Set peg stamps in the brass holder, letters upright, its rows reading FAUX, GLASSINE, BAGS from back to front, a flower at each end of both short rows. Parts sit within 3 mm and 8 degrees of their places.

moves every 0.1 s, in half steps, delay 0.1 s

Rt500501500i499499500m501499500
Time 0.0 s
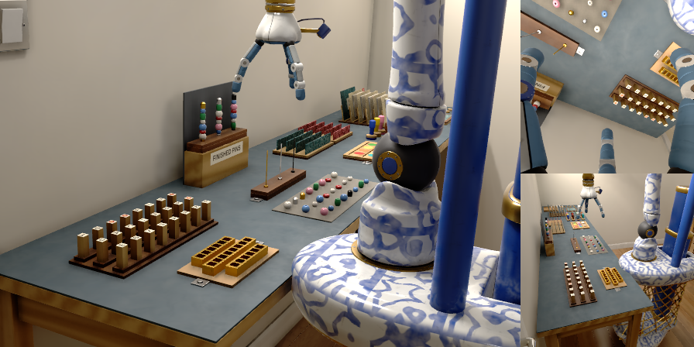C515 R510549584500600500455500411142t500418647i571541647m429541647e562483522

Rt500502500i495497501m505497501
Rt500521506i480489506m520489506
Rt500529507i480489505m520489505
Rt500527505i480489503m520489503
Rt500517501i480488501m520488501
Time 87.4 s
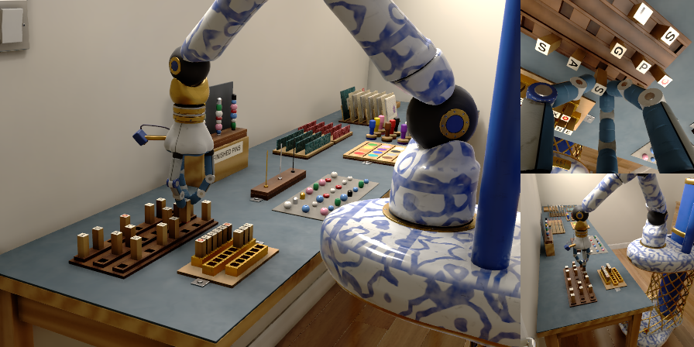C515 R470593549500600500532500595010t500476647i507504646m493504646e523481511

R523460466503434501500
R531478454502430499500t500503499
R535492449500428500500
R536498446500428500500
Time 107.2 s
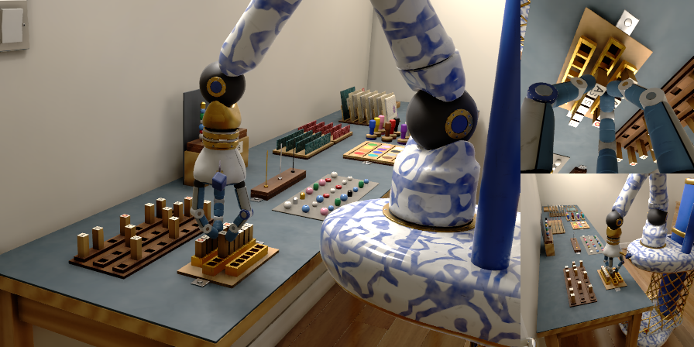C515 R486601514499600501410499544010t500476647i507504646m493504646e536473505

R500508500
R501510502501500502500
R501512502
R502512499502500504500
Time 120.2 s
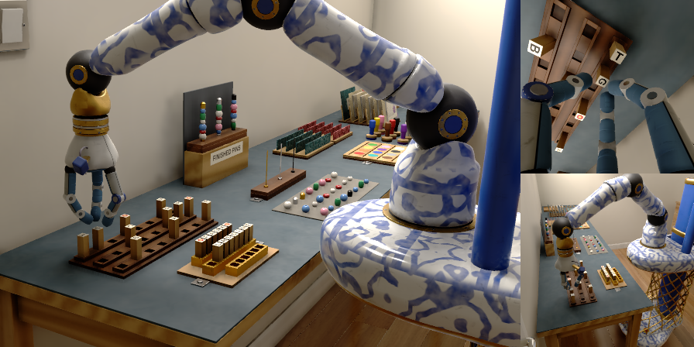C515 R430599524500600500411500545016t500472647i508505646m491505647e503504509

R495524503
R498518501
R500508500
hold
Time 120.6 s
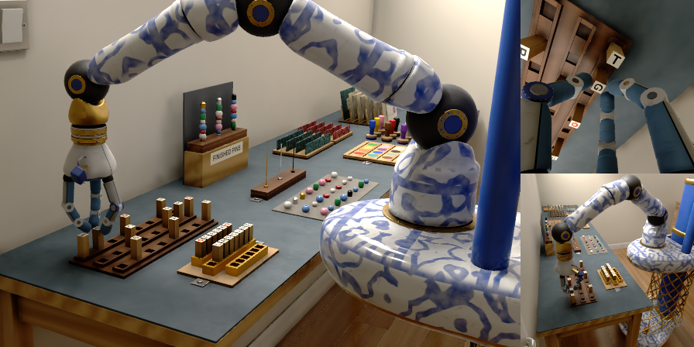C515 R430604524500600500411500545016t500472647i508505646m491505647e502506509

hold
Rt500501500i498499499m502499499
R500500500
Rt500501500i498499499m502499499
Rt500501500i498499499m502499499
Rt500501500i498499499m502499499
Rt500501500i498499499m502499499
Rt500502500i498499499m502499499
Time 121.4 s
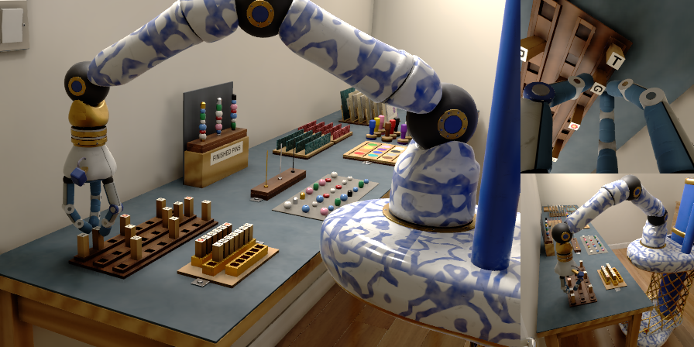C515 R430604524500600500411500545012t500474647i507504646m493504646e502506509

hold
Rt500502500
Rt500502500
Rt500503500
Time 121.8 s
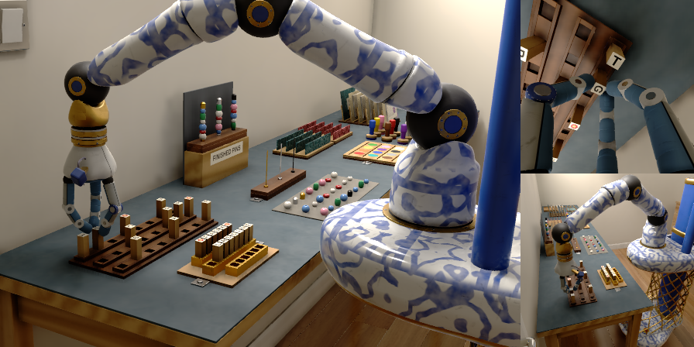C515 R430604524500600500411500545011t500475647i507504646m493504646e502506509

Rt500503499
R500496500t500503499
R500478500i498499499m502499499
R504454500
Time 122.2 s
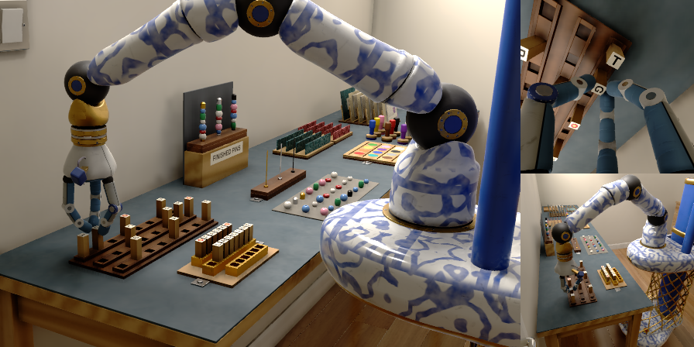C515 R429602524500600500411500545010t500476647i507504646m493504646e502505509

R517428494
R533420486
R563444473
R590478464
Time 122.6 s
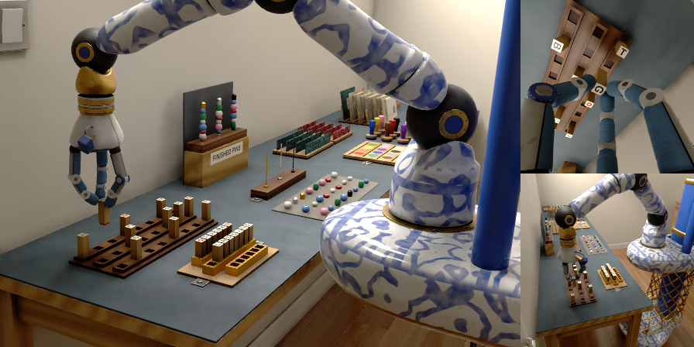C515 R437588521499600500411499545010t500476647i507504646m493504646e511493507

R600494459500500500500
R602498458
R602500458502500499500
R604500457
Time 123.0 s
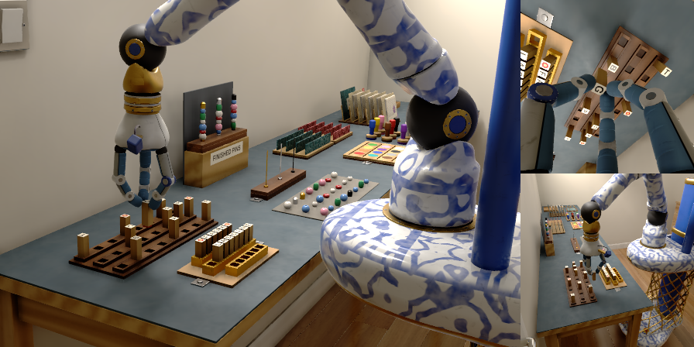C515 R460587511498600501411498545010t500476647i507504646m493504646e528479503

R603500460
R597506465
R573530481
R543552501
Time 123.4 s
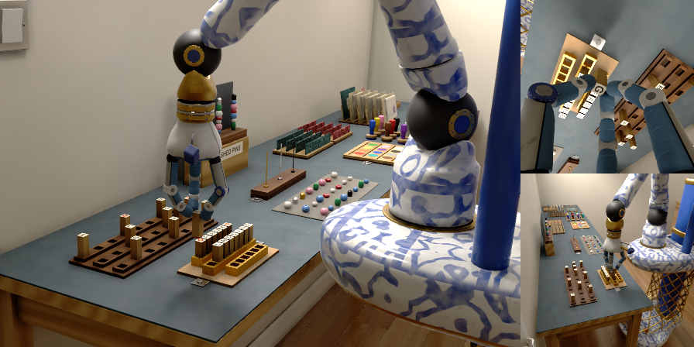C515 R480590504498600501411498545010t500476647i507504646m493504646e540472502

R518552509500500500500
R505538511
R501518506
R499506503
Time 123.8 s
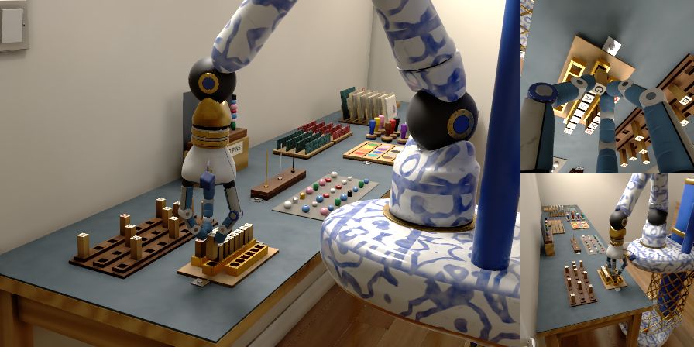C515 R482599506498600501411498545010t500476647i507504646m493504646e536474502

hold
hold
R501502502499500498500
R499504503
R498504501499500498500
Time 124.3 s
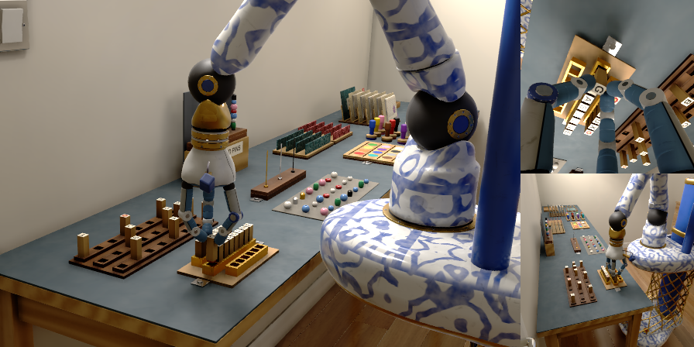C515 R482599506499600500410499545010t500476647i507504646m493504646e535474502

R500504500
R500504500
R500504500
R500506500
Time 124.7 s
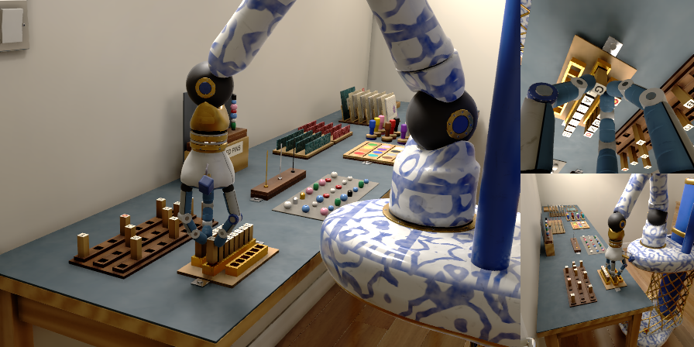C515 R482600506499600500410499545010t500476647i507504646m493504646e534475502

R500508500
R502510499
R502510499501498502500
R502510499
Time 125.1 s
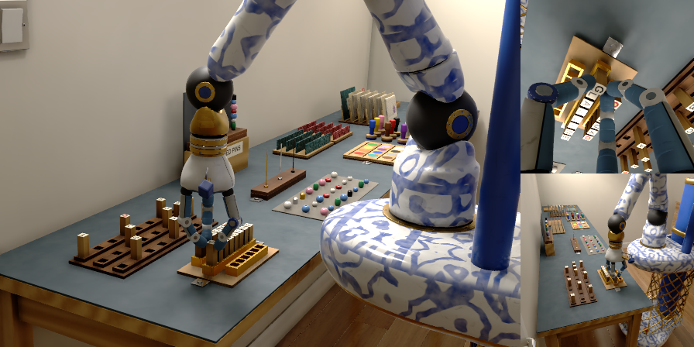C515 R482602506499600500410499544010t500476647i507504646m493504646e533475502

R502510499502500504500
hold
hold
hold
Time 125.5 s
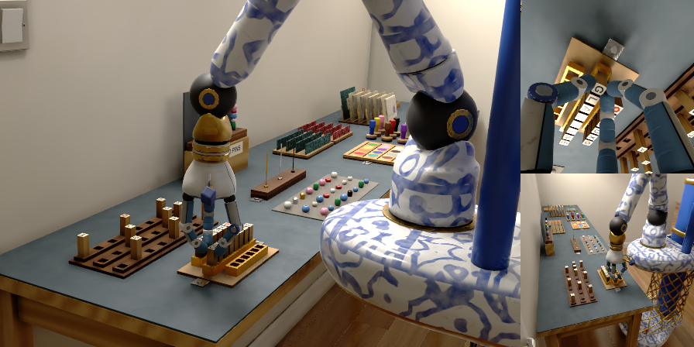C515 R482604506497600501410497544010t500476647i507504646m493504646e532476501

Rt500499500i502501501m498501501
hold
Rt500499500
Rt500499500
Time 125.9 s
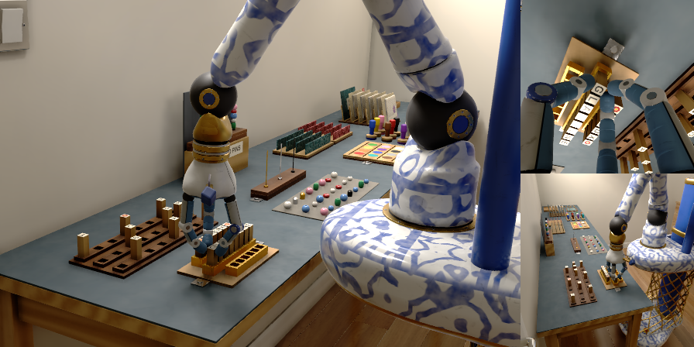C515 R482604506497600501410497544013t500475647i508505646m492505647e532476501

hold
Rt500499500
Rt500499500
Rt500498500
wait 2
Rt500498500
hold
R501496502t500499500
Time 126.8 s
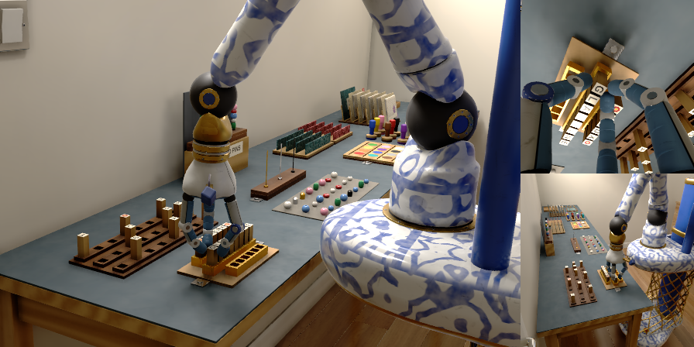C515 R482604506497600501410497544016t500471647i508505646m491505647e532476502

R498478505e515492499
R495460516e524486504
R486466554
R476482590
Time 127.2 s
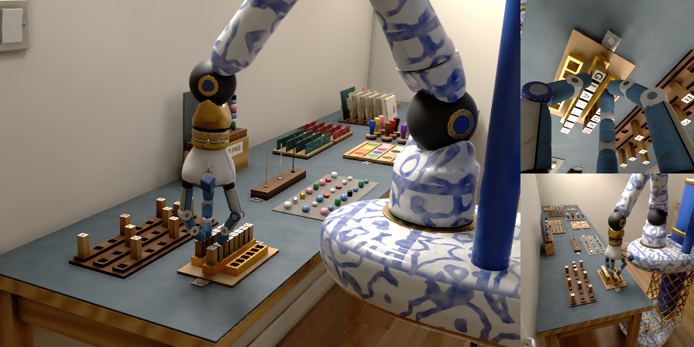C515 R481597512497600501410497544016t500471647i508505646m491505647e536474504

R471494608499500498500
R471498608
R471500608
R470500611500502500500
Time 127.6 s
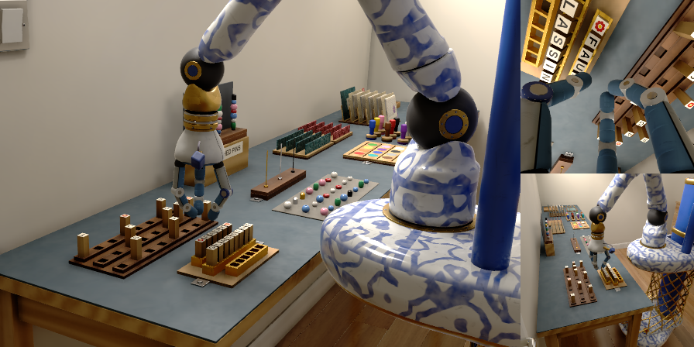C515 R475597535498600500410498544016t500471647i508505646m491505647e529477514

R470500611
R471500608
R474502600502500499500
R476506590501500497500
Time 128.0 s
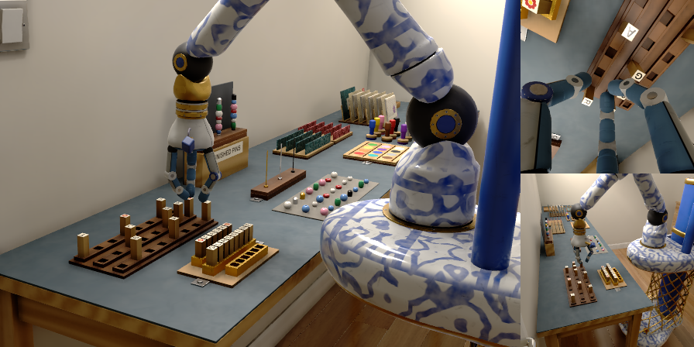C515 R468597559499600500411499545016t500471647i508505646m491505647e522483525

R482510567
R489512541
R496508520
hold
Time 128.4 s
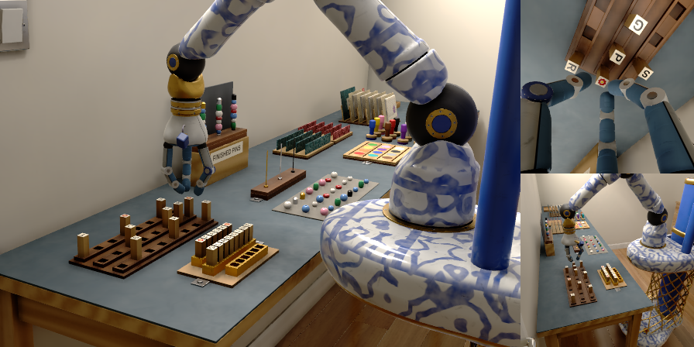C515 R466599570500600500411500545016t500471647i508505646m491505647e518488531

hold
R499500498
hold
R497512499
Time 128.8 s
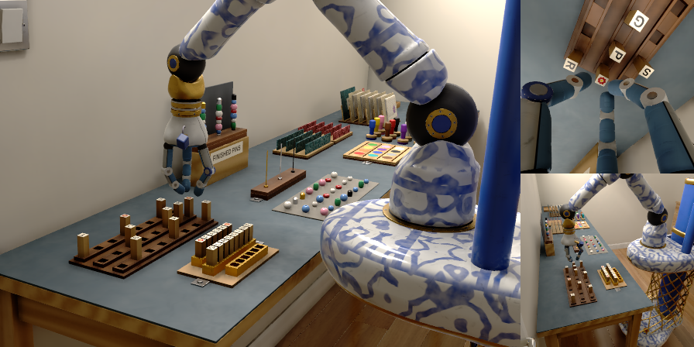C515 R466599570500600500411500545016t500471647i508505646m491505647e518488531

R496522500
R496522502
R500518500
hold
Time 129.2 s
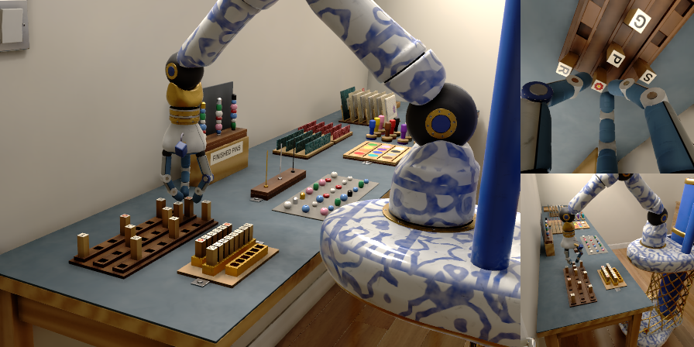C515 R465604570500600500411500545016t500471647i508505646m491505647e516490532

R500502500
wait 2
Rt500502500i498499499m502499499
hold
Ri498499499m502499499
Rt500502500i498499499m502499499
Rt500502500i498499499m502499499
Rt500502500i498499499m502499499
Rt500502500i498499499m502499499
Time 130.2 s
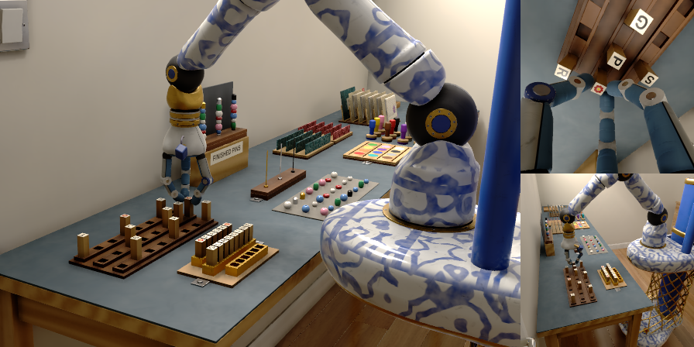C515 R465604570500600500411500545012t500474647i507504646m493504646e516490532

Rt500503500
Rt500503499
Rt500503499
hold
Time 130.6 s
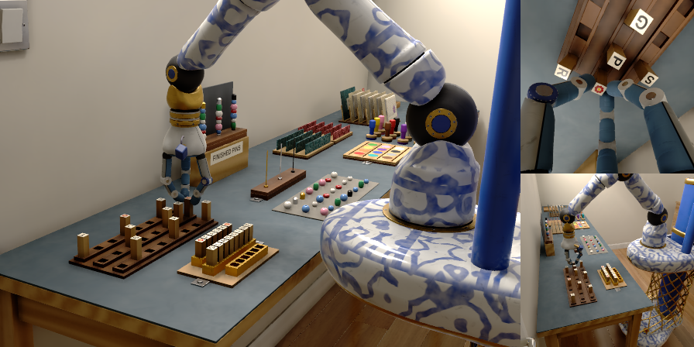C515 R465604570500600500411500545010t500476647i507504646m493504646e516490532

Ri498499499
R500496500
R500476500
R501450497
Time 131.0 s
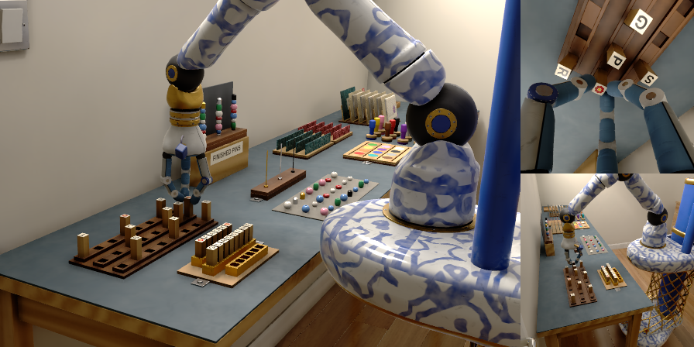C515 R465602570500600500411500545010t500476647i507504646m493504646e517489531

R513428485
R525420470
R544444445
R562478422500500500500e557452454
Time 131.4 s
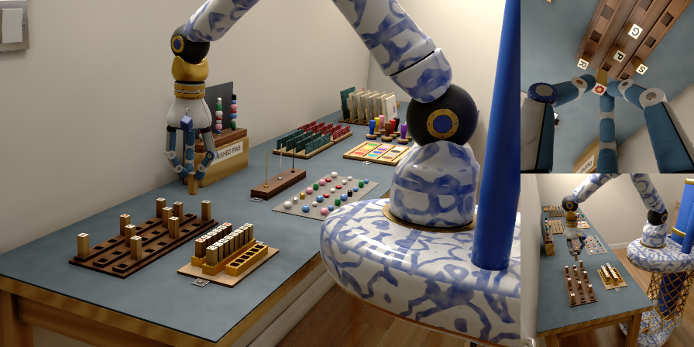C515 R470587563499600500411499545010t500476647i507504646m493504646e527479525

R568496413
R570500412
R570500412
R572500411
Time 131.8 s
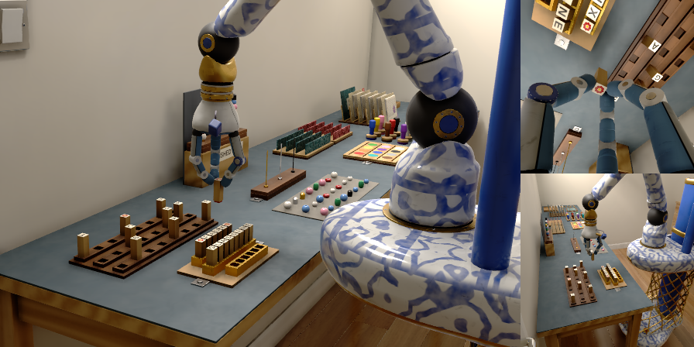C515 R486587543498600501411498545010t500476647i507504646m493504646e541470516

R572500411
R568504417500500500500
R552528443
R533550472
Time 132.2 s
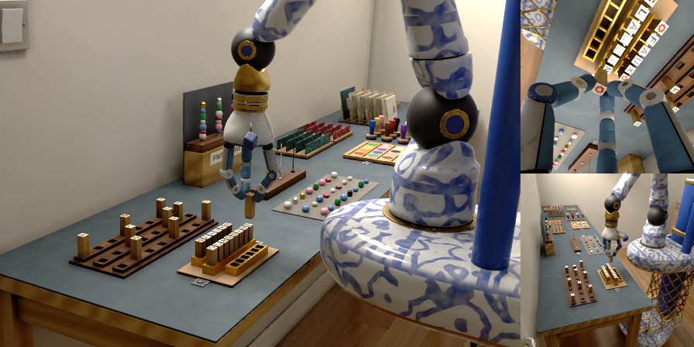C515 R500591526498600501411497545010t500476647i507504646m493504646e553466513

R513550496
R504538509
R502520508
hold
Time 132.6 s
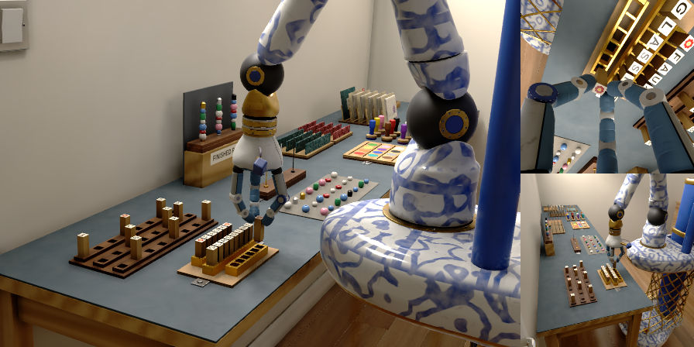C515 R502598527499600501411498545010t500476647i507504646m493504646e546468513

R500500500
hold
hold
R502504499
R502508499
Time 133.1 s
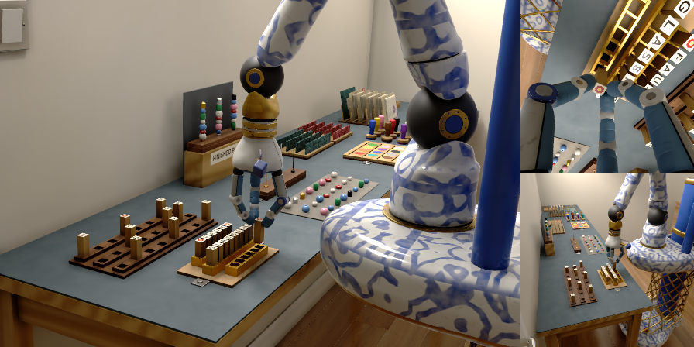C515 R502598527498600501411498545010t500476647i507504646m493504646e546468513

R502508499
hold
R501502502
R501504502
